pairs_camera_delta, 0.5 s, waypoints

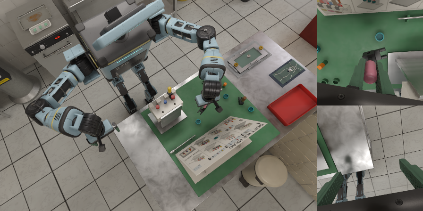R -249 150 930, 6 37 93, -82 54 -16, 110. L 249 1 1052, 7 37 93, -95 30 -5, 20. Base. Camera 1180, -6 -37 -93

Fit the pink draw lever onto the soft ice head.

R: position x=+1 y=+0 z=+0 | L: position x=-104 y=-15 z=-63 rotation rx=-2.6 ry=-14.2 rz=-34.4 grip=-20 | base forward=+0 left=+0 turn_left=+0.0
